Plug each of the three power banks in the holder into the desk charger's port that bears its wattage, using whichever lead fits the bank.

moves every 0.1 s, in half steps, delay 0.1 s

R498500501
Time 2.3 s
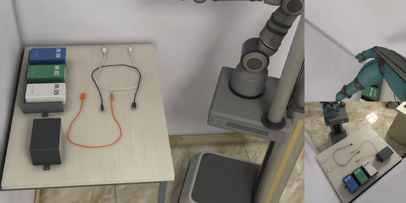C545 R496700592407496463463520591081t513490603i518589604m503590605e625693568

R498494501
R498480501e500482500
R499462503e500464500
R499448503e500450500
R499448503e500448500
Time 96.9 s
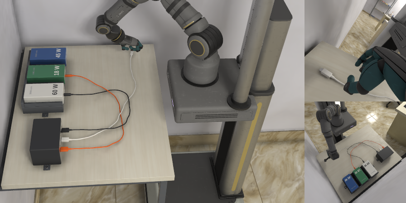C545 R490807638505595530599499488015t514520591i514559592m506536563e513709606

R501500506502506502500
R500500502
hold
hold
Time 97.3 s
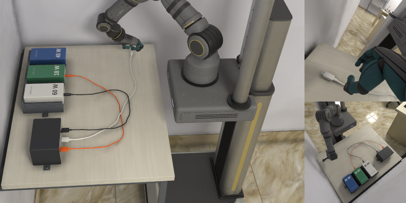C545 R491808639505595531599500484015t514520591i514559592m506536563e514709607

R499508506500498500500
R499520514500496500500
R497536527500494500500
R496548535500492500500
R496554537500490500500
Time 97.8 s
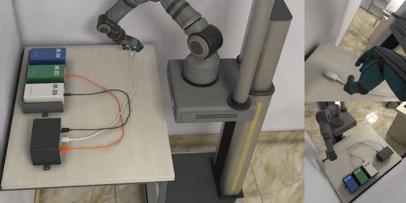C545 R490811641505595531599500485015t514520591i514559592m506536563e513712608

R496552533500490500500
R496542525
R499532514
R501522508
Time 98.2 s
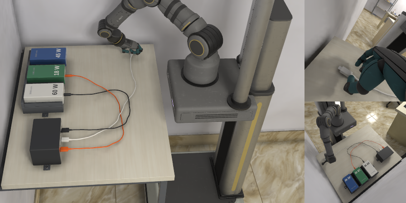C545 R490820647503595531600500491015t514520591i514559592m506536563e511719611

R500516502
hold
R498504500
hold
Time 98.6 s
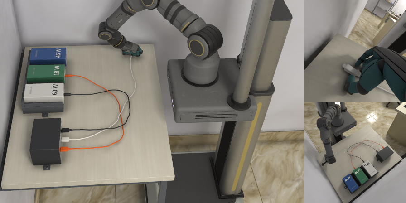C545 R490823648503595531600500491015t514520590i514559591m506536563e510722612

hold
R500502500t500502500i500498500
Rt500504500i500495500
hold
Ri500496501
Rt500503501i500496501
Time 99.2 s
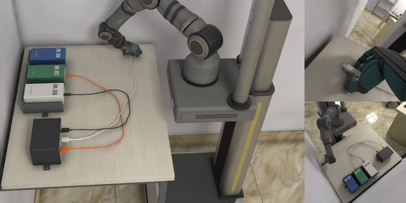C545 R490823649503595531600500491010t514523590i515555591m506536563e510722612

Ri500495500
Rt500502500i501495500
Rt500503500i501495500
Rt500503500i501495500
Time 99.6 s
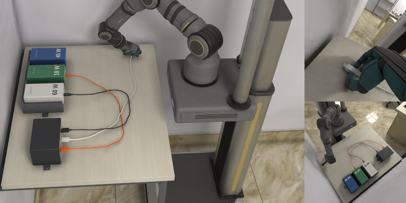C545 R490823649503595531600500491005t515525590i515550592m506536563e510722612

Rt500499500i500499500
Rt500503498i500496497m500500498
Rt500507497i501494496m500500497
Rt501508497i502493496
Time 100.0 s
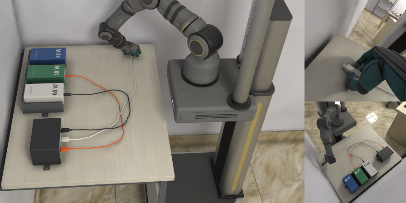C545 R490823649503595531600500491004t515526590i515548591m506536562e510722612

R500494500i501494497m500500497
R498484498500498500500i501493496m500500497
R495468497500494500500t500506498i500494497
R487456494500486500500t500503499i500497498m500500497
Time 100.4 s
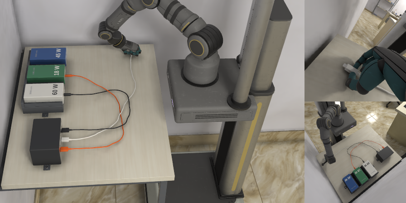C545 R490822649503595531600500492003t515526590i516548591m506537558e510721612

R473448486500472498500t500502499
R458446479500458498500m500500497
R446448471500444498500
R440452468500436498500t501504499i501495499m500501498
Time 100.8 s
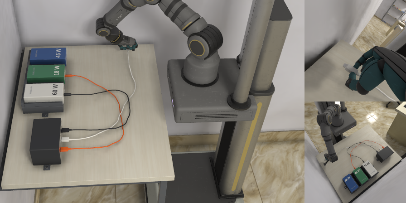C545 R484813646497595531599499510004t515526590i515548591m506537555e511715608

R437456466500432498500
R435462467500432498500
R435470467500434500500
R433478467500432500500
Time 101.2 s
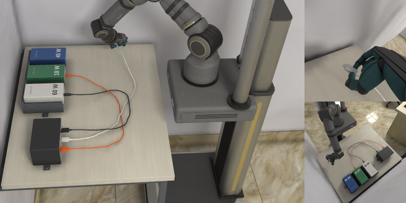C545 R473805640486595527587498550004t515526590i516547592m506538554e512707602

R436488469500432500500
R436496469500432498500
R436504469502432500500
R434512469502432500500
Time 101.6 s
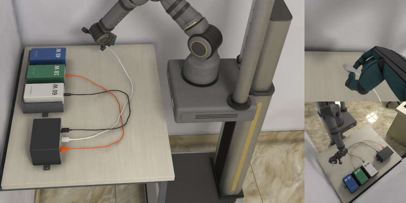C545 R461803634477596519559498581004t515526590i516547592m506538554e512704598

R434520469502432500500t500505498i501496497
R436526469500434500500t500506498i501495497
R438530468500436500500t500507497i501494496
R442530472500440500500t501508497i501493496m500500499
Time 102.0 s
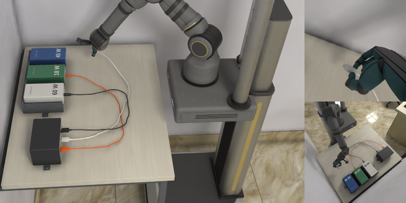C545 R448807629472596509520497598004t515526590i516548592m506538554e510705596

R451526478500452500500t501509496i501492495
R467520486500466500500t501510496
R483510493500482502500i502491495
R494504499500492502500t500507497i501494496
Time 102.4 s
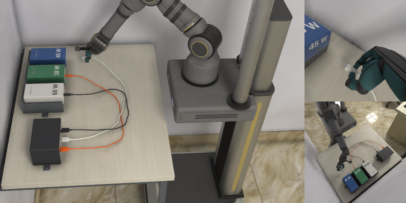C545 R440812625471596501492497600004t515526590i515548592m506538553e508707595

Rt500504498i500496497
hold
hold
R500498500i501496498m500500501
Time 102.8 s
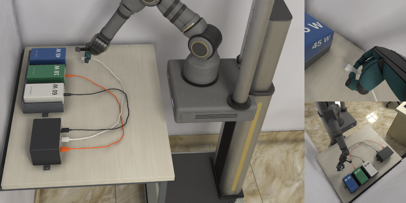C545 R440812625470595501490496599004t515526590i515548592m506538553e508708596

R498498500
R488498500
R475500498500500498500
R457500497501498496500
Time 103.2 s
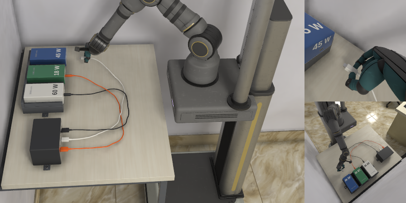C545 R439812625470595501490496599004t515526590i516548592m506538553e508708596

R445500498501498496500
R447500497501498496500
R455500496t501505498i501495497
R469498497t501506498i501494497m500500499
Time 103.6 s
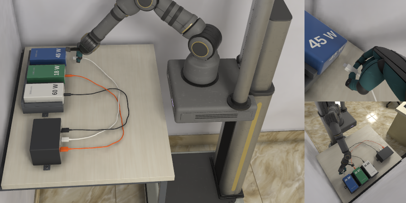C545 R430812624473596501489496599004t515526590i516548592m506538554e505713596

R479498498t500504499i500496498
R490498500
hold
Rm500500501
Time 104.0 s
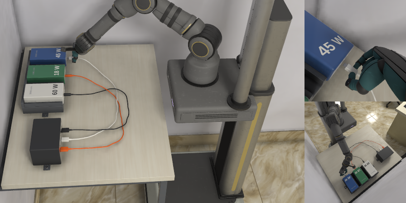C545 R426812624473596501489496599004t515526590i515548592m506538553e503716596

hold
hold
R498500500502510487500
R496500499504518477500
R493500497502516477500
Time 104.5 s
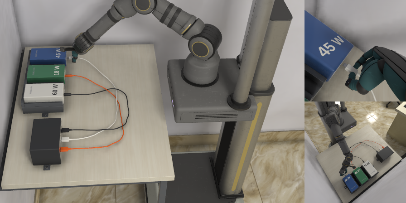C545 R426812624477597502492496600004t515526590i515548592m506538554e503717595

R491500497
R492498499
R492498499
hold
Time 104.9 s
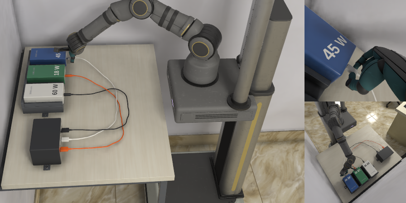C545 R425812624485599504497496600004t514526590i515548592m506538554e500722595

Rt501505498i501495497
R496500499t501506498i501494497m500500499
Rt501507497i501493496
Rt502508497i502492496
R498500498500500502500t502509496i502491495
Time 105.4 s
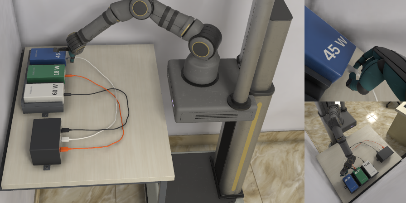C545 R425812624485599504497496600004t514527590i515548592m506538553e500722595

R498500498500500510500
R498500498499500518500
R498500498496500523500
R498500498496500523500
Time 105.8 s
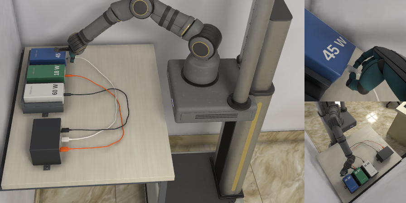C545 R425812624480598504497495600003t514527590i516548592m506538553e500721595

R498502498497500517500
hold
hold
hold
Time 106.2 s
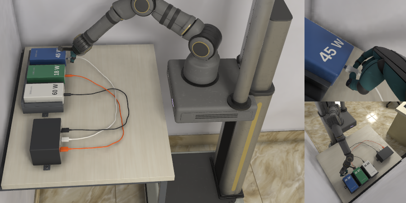C545 R425812624469595503498497600003t514527590i516548592m506538553e502718594

hold
hold
R496498499t503511495i502488493
R494498499502498502500t503515492i502485490
R493498497504496501500t503516492i503484490
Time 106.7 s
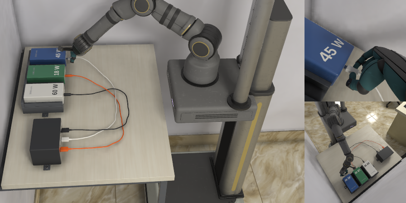C545 R424812624469595503498497600003t514527590i515548592m506538553e501718594

R491500497506496501500t504517491i504483489
R489500496506498501500
R485500497
R483500495502498502500
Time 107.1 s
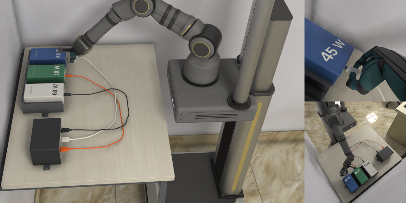C545 R424812624469595506497493600003t514527590i515548592m506538553e501718593

R483500497
R483502497
hold
R487502496
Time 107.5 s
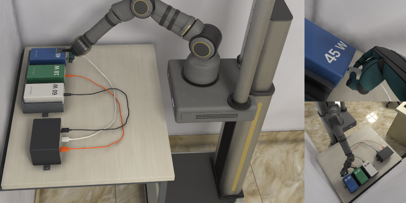C545 R423811624468595506496492600003t514528590i515548592m506538553e500719593

hold
hold
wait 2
R500502498
R510502500t504514494i504484489
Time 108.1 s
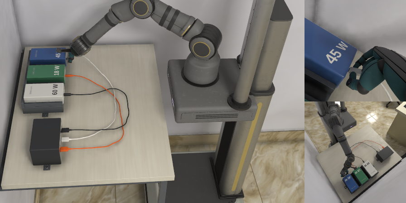C545 R422811624468595506496492600003t514528590i515548593m506538552e500720593

R525502502498498498500t503512495i503486490
R540500505t502511495i503487491
R548502506496498499500t501508497i502491494
R548506508496496499500t501504499i501494496
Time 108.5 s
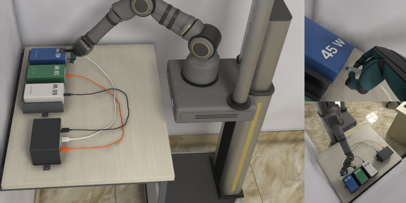C545 R426812624469595505495493600003t516527590i515548592m506538552e502717593

R546518506494496499500
R544530508492496499500
R538540506491496497500
R531542505491494497500i501495497
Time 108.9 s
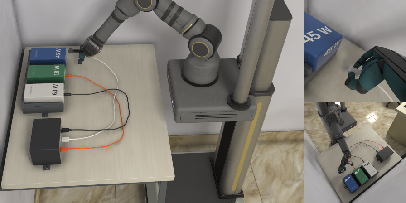C545 R434815625469595501493496600004t516526591i515547592m506538552e504713595

R523538504
R513530504
R506522501
R500514500
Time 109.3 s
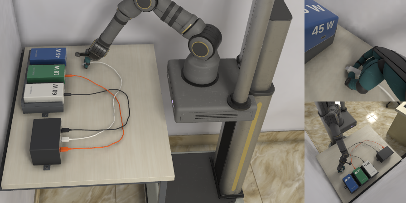C545 R439821625470595497490500600004t516526591i515548592m506538552e504714596

R500508500
Rt499505499i501494497m500500501
Rt499506498i501493496
Rt500507498
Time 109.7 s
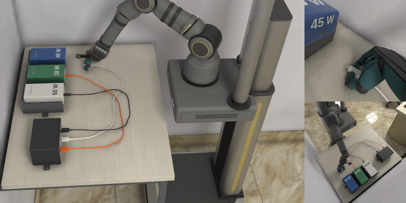C545 R439823625469595497490500600004t516526591i515548592m506538553e503716596

Rt500508497i502492495
R500500500t500509497i502491495m500500499
hold
hold
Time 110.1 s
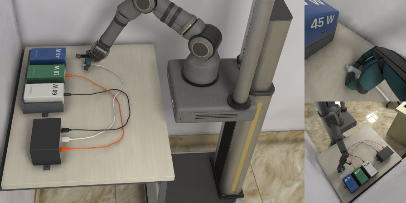C545 R439823625469595497490500600003t516527590i516548592m506538553e503716596

hold
Rt500507497i501492495
Rt500503499i500496498
Rt500499500i500501500
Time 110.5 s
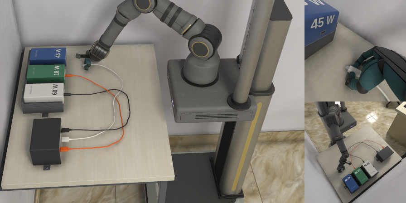C545 R439823625470595497490500600003t516527590i516548592m506538552e503715596

hold
Rt500498500i500502500
Rt500497500i500502500
Rt500495501i500505500m500500501
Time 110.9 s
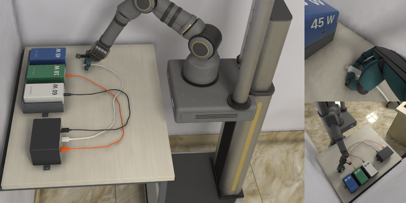C545 R439823625470595497490500600005t515526590i516549592m506538552e503715596

Rt499492500i499512500m500499505
Rt498491500i498513499m500498506
Rt497492500i497511499m500499506
Rt498494500m500500505
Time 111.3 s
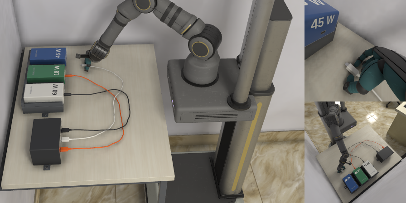C545 R439823625470595497490500600017t515518590i516559592m506536556e503715596

Rt499501500i498501500m499501504
Rt500504500i500495500
Rt500509499i501491498m500500498
Rt501510498i502490497
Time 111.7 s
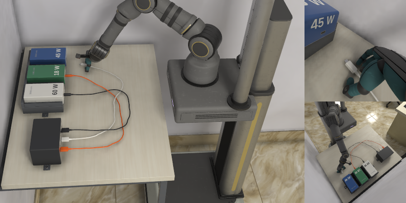C545 R439823625470595497490500600021t513516590i514563591m505537562e503715596

Rt501509498i501492497
Rt501506499i501495499m500500497
Rt500495501i499505503m500500502
Rt500493502m500500504
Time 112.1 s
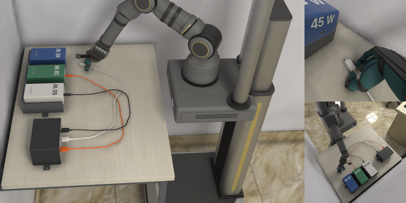C545 R439823625470595497490500600006t514526588i515553588m505536558e503716596

hold
hold
R500492500i500502501
R498486500500502500500
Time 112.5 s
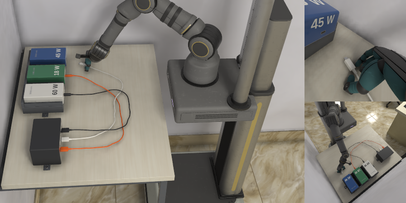C545 R439823625470595497490500600015t514520590i514558591m505536562e503716596

R496478501500512500500i500501500
R496478503500524500500
R492482503500542498500
R491492506500556498500
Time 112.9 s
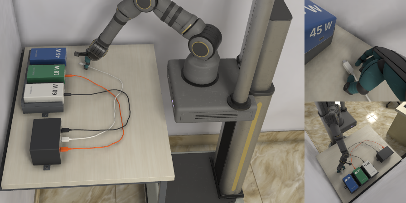C545 R439820625469595499497500600016t514519590i514560592m505536562e504714596

R491502504500560500500
R492508503500554500500
R494514501500536502500
R498520500500520500500
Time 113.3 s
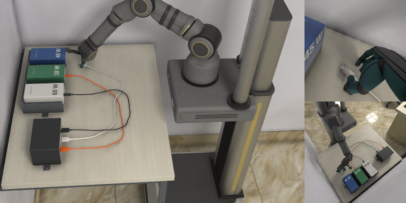C545 R437820627471595509530500595016t514519590i514560591m505536562e501720595

R498522500
R500518502
hold
hold
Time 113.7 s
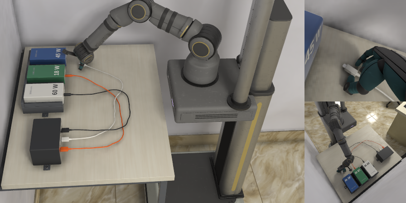C545 R437823627472595512539500592016t514519590i514559591m505536562e499725594

Rt500503500i500498500
Rt500505500i500496500
hold
Ri500496501
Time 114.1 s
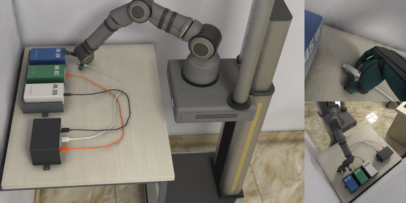C545 R437823627472595512539500592012t515522590i514557591m505536562e499725594

Ri501496501
Rt500502501i501496501
Rt500502500i501495500
Rt500503500i500495500
Rt500503500i500495500
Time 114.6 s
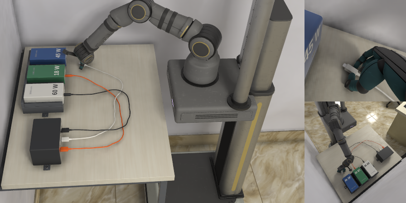C545 R437823627472595512539500592006t515525590i515552592m505536562e499725594

Rt500501500i500498500
Rt500501499i501498499m500500499
Rt500505498i501495497m500500497
Rt500508497i501493496
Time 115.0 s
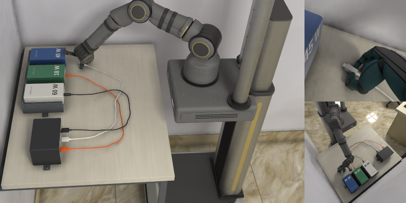C545 R437823627472595512539500592004t515526590i516549591m505536562e499725594

R500494500m500500497
R500486500500498500500t501509497i502491496m500500497
R500468500500494500500t501507497i502492496
R502452498502486500500t500504499i500495498m500500497
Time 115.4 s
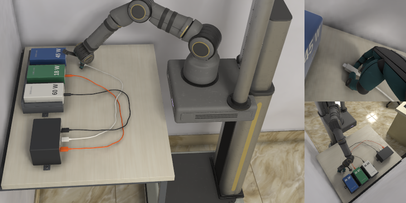C545 R437823627472595512538500592003t515527590i516548591m506536559e499725594

R506442497502472500500t500503499i499496498
R509444496504456497500m500500497
R512460498504446497500
R513480496504442497500t501505498i501495497m500501498
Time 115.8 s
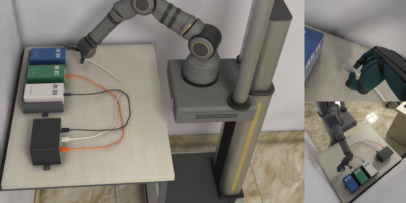C545 R437814626471595508524499597003t515527590i515548592m506536555e503715594

R511496496504452497500t501506498i501494497
R509504496502466500500t501504498i501496498m500501499
R504506497502482500500t500504498
hold
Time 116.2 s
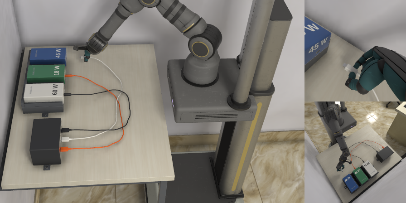C545 R440811625471596502494496600004t515527590i515548592m506537553e507708594

hold
hold
hold
R490498500
